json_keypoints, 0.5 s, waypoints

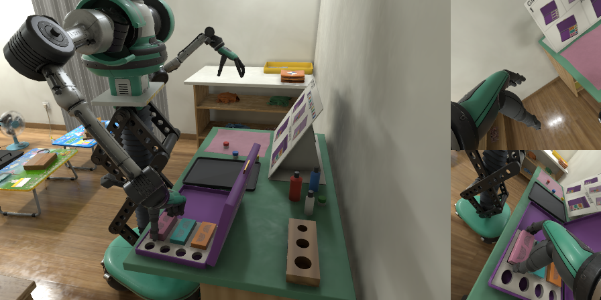R 191 -486 832, -8 2 -100, 22 97 0, 81, tips 16 0 125, 23 96 126, 6 96 125, -10 42 56, -22 42 51. L 329 420 1024, 0 1 -100, -98 18 1, 96, tips 15 12 123, 21 -106 124, 4 -106 125, -13 -107 122, -28 -104 102. Base. Camera 399 -1101 1358, -6 89 -45, 100 6 -2
{"right": {"points": [200.1, -488.4, 951.7, 179.3, -535.1, 832.1, 201.9, -437.0, 832.2], "thumb": [15.5, 0.4, 125.4], "index": [23.1, 96.1, 126.0], "middle": [6.1, 96.1, 125.4], "ring": [-10.2, 42.5, 56.1], "little": [-22.1, 41.5, 50.8]}, "left": {"points": [329.7, 418.5, 1144.2, 272.1, 430.0, 1024.6, 386.2, 409.2, 1023.8], "thumb": [15.1, 12.0, 123.1], "index": [21.1, -105.7, 124.2], "middle": [4.0, -106.2, 125.3], "ring": [-12.5, -106.9, 121.5], "little": [-28.1, -104.4, 102.2]}, "base": [0.0, 0.0, 0.000]}

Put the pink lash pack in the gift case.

{"right": {"points": [199.7, -488.1, 944.8, 180.3, -527.7, 825.1, 200.4, -443.7, 825.2], "thumb": [15.6, 14.4, 126.4], "index": [23.5, 88.9, 127.1], "middle": [6.5, 89.9, 125.5], "ring": [-10.6, 41.9, 56.7], "little": [-21.8, 41.5, 50.7]}, "left": {"points": [330.2, 419.2, 1144.1, 272.6, 430.7, 1024.5, 386.7, 409.9, 1023.8]}}
